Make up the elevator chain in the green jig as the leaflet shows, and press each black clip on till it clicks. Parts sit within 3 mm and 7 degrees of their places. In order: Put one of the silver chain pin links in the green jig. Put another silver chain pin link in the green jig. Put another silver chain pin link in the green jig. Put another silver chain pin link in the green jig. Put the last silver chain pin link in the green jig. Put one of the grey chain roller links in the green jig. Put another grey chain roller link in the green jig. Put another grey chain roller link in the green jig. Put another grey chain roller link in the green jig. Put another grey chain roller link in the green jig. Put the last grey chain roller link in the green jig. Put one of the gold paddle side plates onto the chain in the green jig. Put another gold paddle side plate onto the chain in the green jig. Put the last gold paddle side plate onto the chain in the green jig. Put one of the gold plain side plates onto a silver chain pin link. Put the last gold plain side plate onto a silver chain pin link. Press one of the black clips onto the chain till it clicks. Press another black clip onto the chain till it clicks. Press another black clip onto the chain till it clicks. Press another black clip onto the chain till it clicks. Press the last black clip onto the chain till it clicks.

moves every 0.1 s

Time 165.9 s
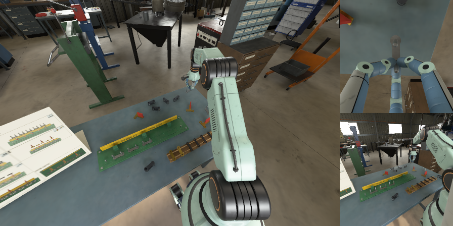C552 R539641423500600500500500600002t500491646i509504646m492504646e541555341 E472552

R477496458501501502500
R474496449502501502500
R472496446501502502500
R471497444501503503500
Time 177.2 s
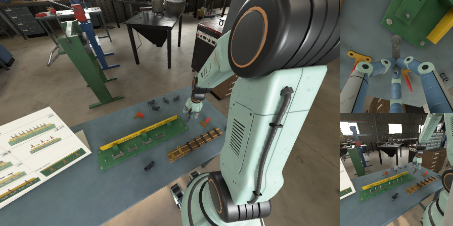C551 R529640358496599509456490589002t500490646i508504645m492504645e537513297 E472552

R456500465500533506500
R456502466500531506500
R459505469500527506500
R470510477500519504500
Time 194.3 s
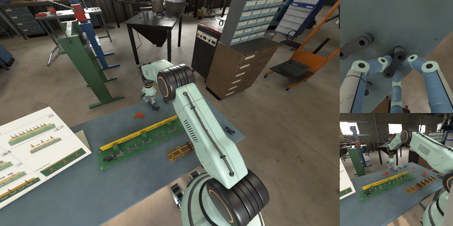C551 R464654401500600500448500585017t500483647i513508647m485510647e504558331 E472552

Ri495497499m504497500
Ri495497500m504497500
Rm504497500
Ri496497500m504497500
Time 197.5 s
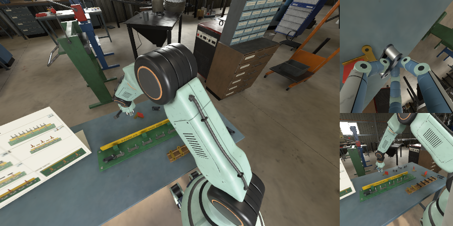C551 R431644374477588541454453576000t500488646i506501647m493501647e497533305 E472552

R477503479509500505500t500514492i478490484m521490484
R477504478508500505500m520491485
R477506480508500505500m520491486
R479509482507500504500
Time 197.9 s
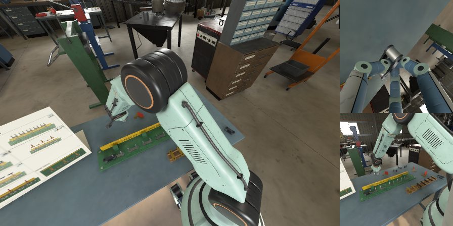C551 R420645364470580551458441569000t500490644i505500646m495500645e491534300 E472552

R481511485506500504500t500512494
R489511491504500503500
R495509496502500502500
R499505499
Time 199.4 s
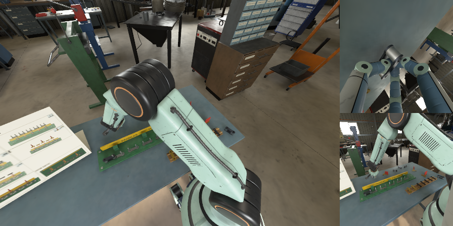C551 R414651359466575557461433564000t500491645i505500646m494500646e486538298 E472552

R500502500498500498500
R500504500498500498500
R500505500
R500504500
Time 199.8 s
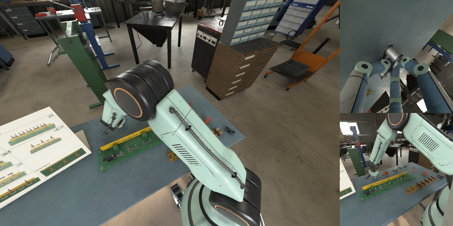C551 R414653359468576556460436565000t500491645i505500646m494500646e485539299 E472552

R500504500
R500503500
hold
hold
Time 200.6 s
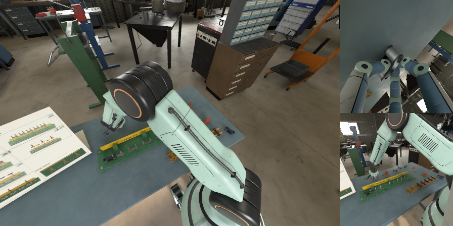C551 R414654359468576556460436565000t500490645i505500646m494500646e485540299 E472552

R500499500i480491486m520492487
R500498499t500506496i488496491m512496492
R501497498t500497500i502503498m498504498
R502497498t500494501i509507500m491507500
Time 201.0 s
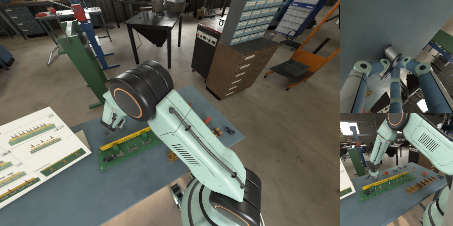C551 R414653359468576556460436565001t500488645i507502645m493502645e485539299 E472552

R501497498t500490502i513508501m488508501
R501497497i510506502
R501497497t500490501i509506501m492505501
R502497497t500492500
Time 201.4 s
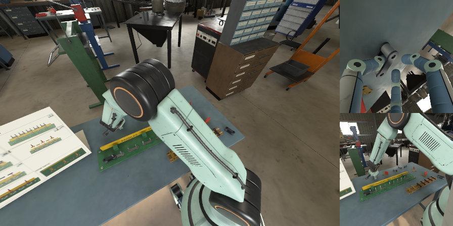C551 R414652358468576556460435565027t500477646i519510647m481510646e486538298 E472552

R503499496t500494500
R503500494i501501500
R504500493t500498501m500501500
R504501494t500499501i499500500
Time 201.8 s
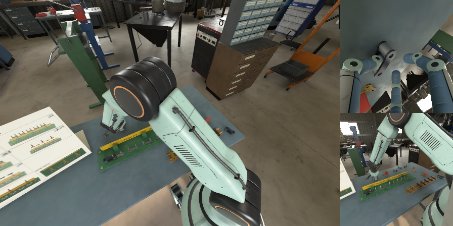C551 R416651355468576556460435565032t500475646i521512647m480511646e487536297 E472552

R503501495
R502500496
Rt500499501
R501500499t500499501
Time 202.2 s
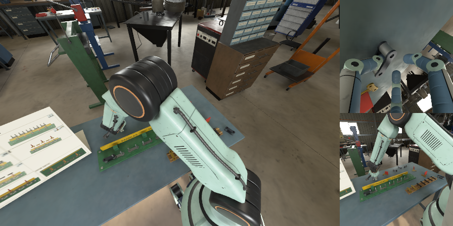C551 R417651354468576556460435565031t500476647i520511647m480512646e487535296 E472552

hold
Rt500500501
hold
hold
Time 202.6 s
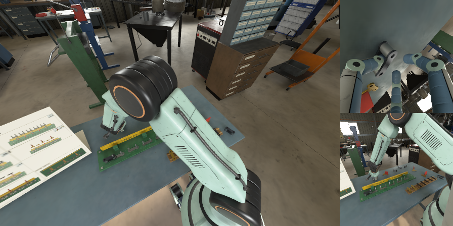C551 R417651353468576556460436565030t500476647i520511647m480512646e487535296 E472552

R499501501
hold
hold
hold
R499499501501502501500
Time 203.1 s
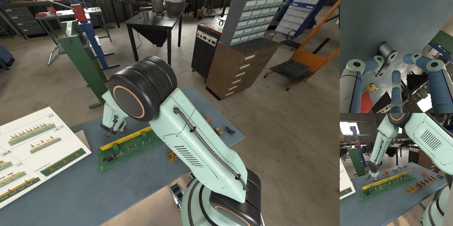C551 R417651354468576556460436565030t500477647i520511647m480512646e487536296 E472552

R498498503503503501500t500499500
R497497505506505502500t500500499
R496498508507508503500t500501499
R495499509508509504500
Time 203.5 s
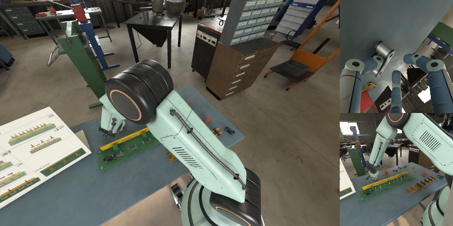C551 R416650356470571564467430563031t500476647i520511647m480512646e484537296 E472552

R494499509509510504500
R495500508509510504500t500501500
R495501508509508503500
R497502506507506502500
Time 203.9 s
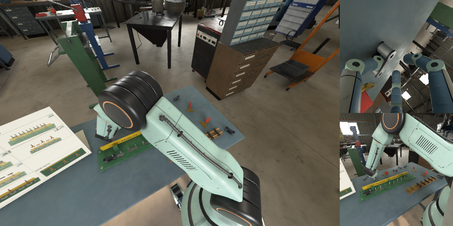C551 R414650360476560576480420557030t500477647i520511647m480512646e479543295 E472552

R498502504504504502500
hold
hold
R500501500
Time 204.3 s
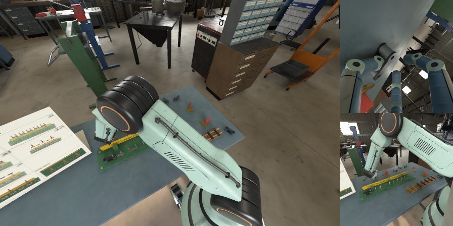C551 R413650361478557579483418555030t500477647i520511647m480512646e477545295 E472552

hold
hold
hold
R501500497
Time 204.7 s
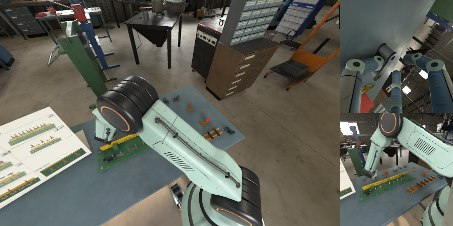C551 R413651361478557579483418555030t500477647i520511647m480512646e477546295 E472552

R502500494
R502499491
R503499488
R503500488
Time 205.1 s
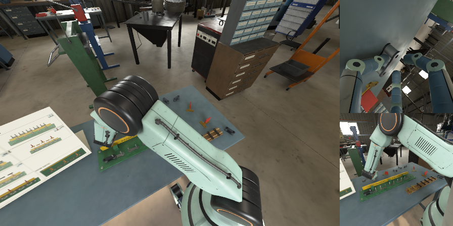C551 R414650357478557579483418555030t500477647i520511647m480512646e477544293 E472552

R503500490500501500500
R503500493
R501500495
hold
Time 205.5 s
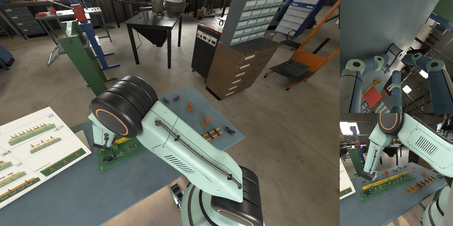C551 R415650354479557579483418555030t500477647i520511647m480512646e477543291 E472552

R500500499
hold
hold
R501495499
R501489498499500500500t500496500i504502500m497502500
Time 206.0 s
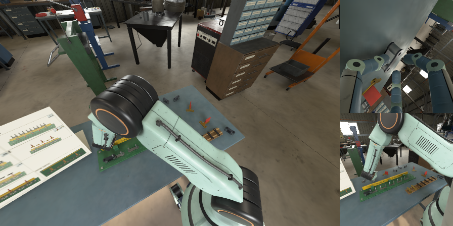C551 R415649354479557579483418555030t500477647i520512647m480512646e477543291 E472552

R501487499493501498500
R501487500487502497500
R499490502484502497500i501501500
R498494504482501496500
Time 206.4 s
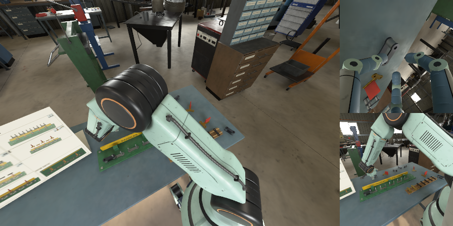C551 R415645354483573567482431570037t500473647i523513647m477513646e482537291 E472552

R498495505481501496500
R499497505482502497500
R499498505483502496500
R499499505482502496500
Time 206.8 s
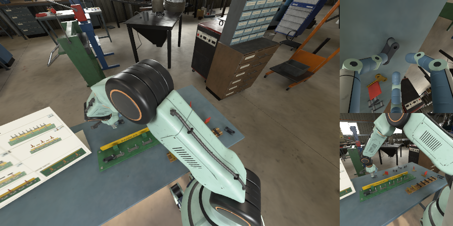C551 R415644355490589545481453586037t500473647i523514647m477513646e485537296 E472552

R499500505482502496500
R499500506482501496500
R499500505482501497500
R499500505482502497500
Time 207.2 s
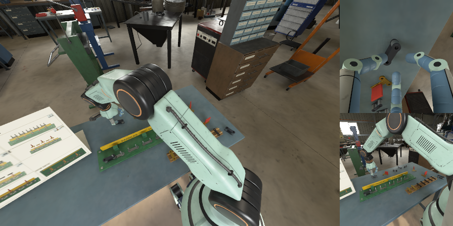C551 R415644357496598520481480596037t500473647i523514647m477513646e484542302 E472552

R499500505484501497500
R499500505486501497500
R499500503490501498500
R499500502494500499500
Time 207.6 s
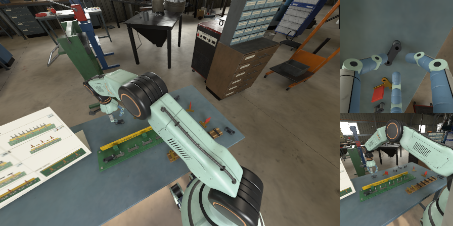C551 R415644358500600502482498598037t500473647i523514647m477513646e482552309 E472552

R500500501497500499500
hold
hold
hold
R501506499
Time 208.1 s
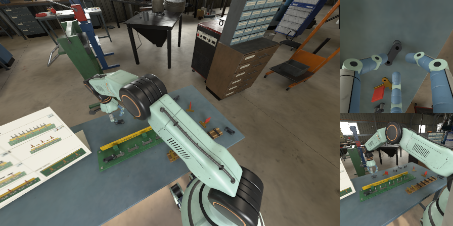C551 R415644358500600500482500598037t500473647i523514647m477513646e481554310 E472552

R502513499
R501518499
R500520500t500505500i496497500m504497500
R500517500
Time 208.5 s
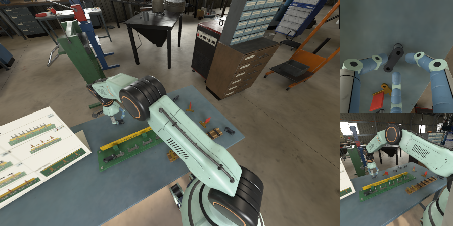C551 R415650358500600500482500598037t500474647i523514647m477513646e480556310 E472552

R500511500t500505500i495497500m504497500
R500505500t500505500i495497500m504498500
Rt500505500i495497500m504498500
Rt500505500i495497500m504498500
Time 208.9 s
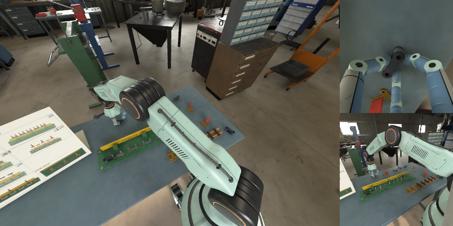C551 R415654358500600500482500598023t500481647i517509647m483510647e480557311 E472552

Rt500505500i495497500m504498500
Rt500500499i495497500m504497500
Ri495497500m504497500
Rt500499500i495497500m505497500
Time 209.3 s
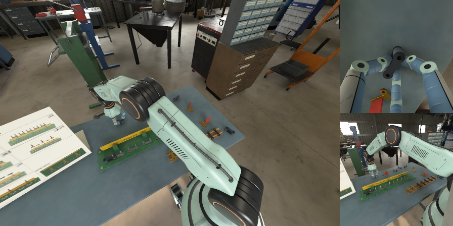C551 R415654358500600500482500598014t500483646i511507647m487507647e480557311 E472552

Ri494497499m505497500
Ri494497499m505497500
Ri495497500m505497500
Rt500500499m505497499
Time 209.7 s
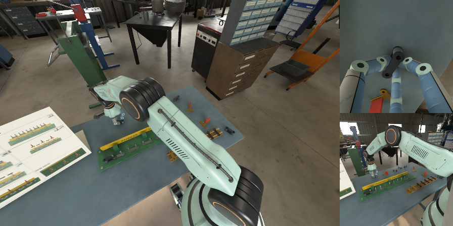C551 R415654358500600500482500598007t500482647i506504647m492505648e480557311 E472552

R500499500t500508497i493495495m508495495
R500494500t500514494i485491489m515492489
R500488500t500518491i480489483m520489484
R500480500t500515492i481490485m519490486
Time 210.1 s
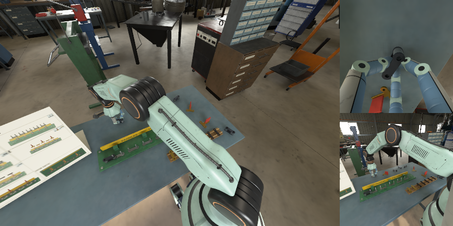C551 R415651358500600500482500598001t500486646i505501646m494502646e480556310 E472552

R500474500t500515493i481490486
R500477499t500515493m519491487
R500483500
R500491500
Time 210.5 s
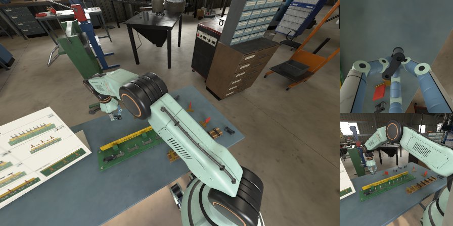C551 R415642358500600500482500598000t500486646i504501645m494502645e482552309 E472552

Rt500515492
hold
hold
R512498489500498500500
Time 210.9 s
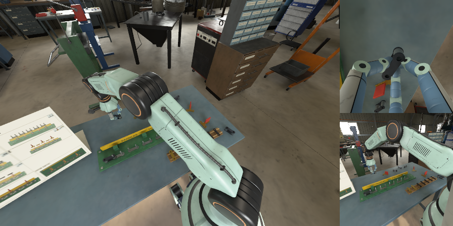C551 R416641357500600500482500598000t500486646i504501645m494502645e482552309 E472552

R524496477500496501500
R535492465500494501500
R542492458500492500500
R546491456500490500500
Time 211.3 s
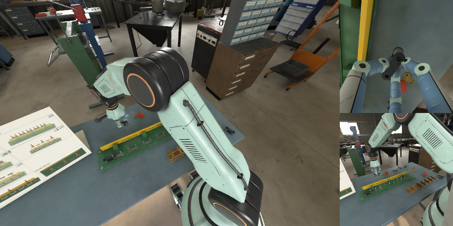C551 R432638341499600501472499596000t500486646i504501645m494502645e493533301 E472552

R546492456500490500500
R545493456500490500500
R544495456500490499500
R537501464500493499500
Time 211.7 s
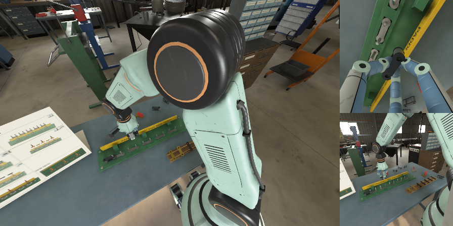C551 R451636323498600502458498591000t500486646i504501645m494502645e508518290 E472552

R526507475499495499500
R514511486499497499500
R504511495
R500507500
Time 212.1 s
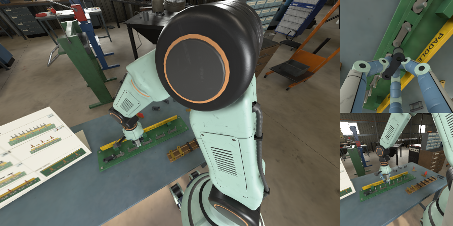C551 R456640317499600501455498589000t500486646i504501645m494502645e511515287 E472552

hold
hold
hold
R500500499
R500502499
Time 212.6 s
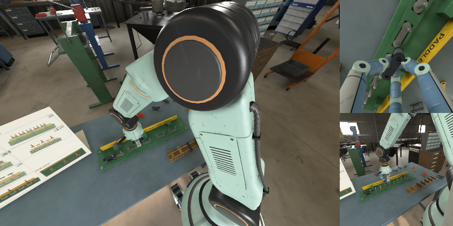C551 R456641317499600501455499589000t500486646i504501645m494502645e511516287 E472552

R501503499
R501504499
R500505500
R500505500
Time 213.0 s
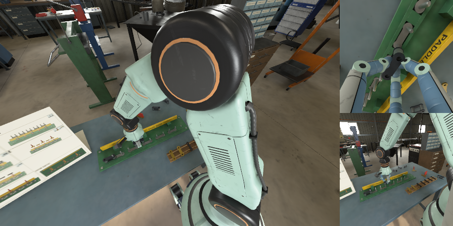C551 R456643317499600501455499589000t500486646i504501645m494502645e510516288 E472552

R500505500
R500505500
R500505500
R500505500
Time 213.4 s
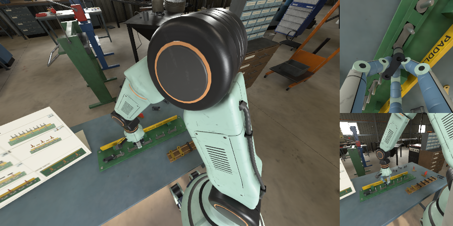C551 R456645317499600501455499589000t500486646i504501645m494502645e508517289 E472552

R500505500
R500505500
R500505500
R500505500
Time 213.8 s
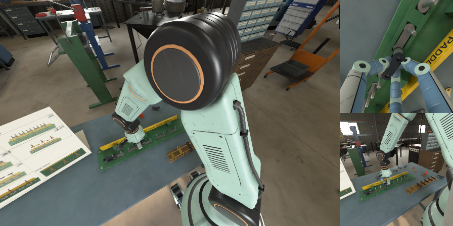C551 R456648317499600501455499589000t500486646i504501645m494502645e507518290 E472552

R500505500
R500505500
R500505500
R500505500
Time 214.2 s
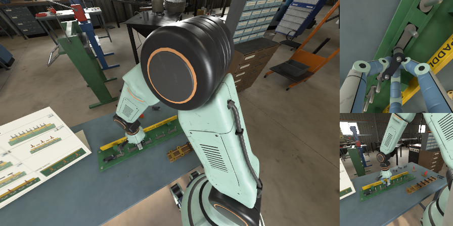C551 R456650317499600501455499589000t500486646i504501645m494502645e506519290 E472552

R500504500t500512493i484492488m516493489
Rt500502497i497500496m503500496
Rt500491500i513509500m488509500
Rt500487501i518512501m483511501
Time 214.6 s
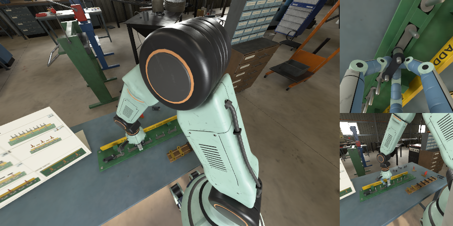C551 R456651317499600501455499589012t500481645i510505644m490506644e505520291 E472552

Rt500487502
Rt500493501i510506502
Rt500499500m496502501
hold
hold
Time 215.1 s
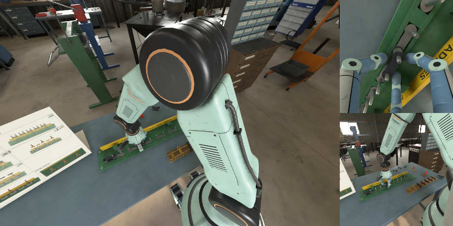C551 R456651317499600501455499589037t500473646i523513647m477513646e505520291 E472552

hold
R500491500
R500481500
R501475502
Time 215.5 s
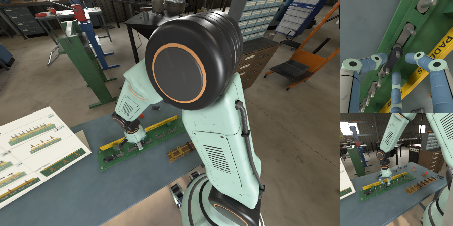C551 R456645317498600501455498589037t500473646i523513647m477513647e507518289 E472552

R502474506500501500500
R504479518500503500500
R507487531500505500500
R511494545500508500500
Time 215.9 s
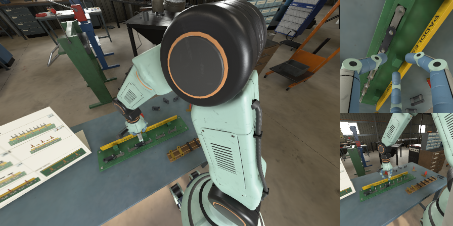C551 R459637327498600501460498592037t500473646i523513647m477513647e512515289 E472552

R513499553500511500500
R514501557500512499500
R514502557500512499500
R514503557500512499500
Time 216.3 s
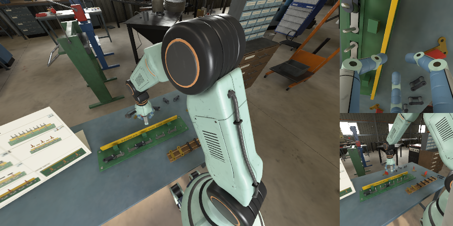C551 R465638352499600500477500597037t500473646i523513647m477513647e512521299 E472552

R514503557500512500500
R513503557501512500500
R514504556501511499500
R512507550500509499500
